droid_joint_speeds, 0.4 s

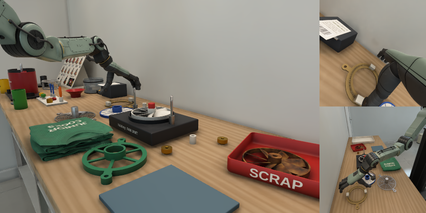R joints -18 45 49 -19 -62 33, 829 204 59, 0 0 -100, 98 -18 0, 115, tips 19 -43 127, 27 155 126, 5 155 127, -16 152 125. Torso joints 646. Base. Camera 81 -676 269, 75 62 -24, 63 -77 -2

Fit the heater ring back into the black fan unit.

[0.00, 0.04, -0.26, -0.04, 0.21, 0.09, 0.00, 0.000, 0.012, 0.006, 0.000, -0.015, 0.014, -0.001, -0.014, 0.012, 0.000, -0.011, 0.009, 0.000, 0.000, 0.000, 0.000]
